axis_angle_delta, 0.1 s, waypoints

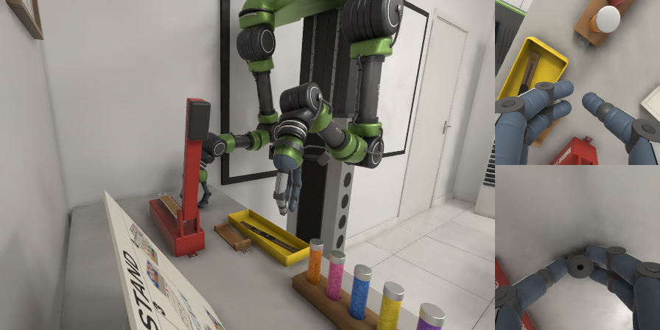R 372 -224 817, -1 0 -100, -95 32 1, 17, tips 0 -17 144, 12 17 146, -12 18 146. L 414 224 967, 0 0 -100, 94 34 0, 9, tips 0 13 145, 12 -12 146, -12 -13 146. Base. Camera 818 529 1176, -67 -71 -23, -73 68 2

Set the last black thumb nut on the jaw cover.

right position: 1.0 -0.2 4.8; gripper: 0.3; thumb: 0.0 1.1 -0.3; index: 0.0 -1.0 -0.4; middle: 0.0 -1.0 -0.4
left position: 0.0 0.0 0.0; rotation: 0.49 0.09 -0.86 0.4; gripper: 0.9; thumb: 0.0 0.0 0.0; index: 0.0 0.0 0.0; middle: 0.0 0.0 0.0
base: 0.0 0.0 0.0
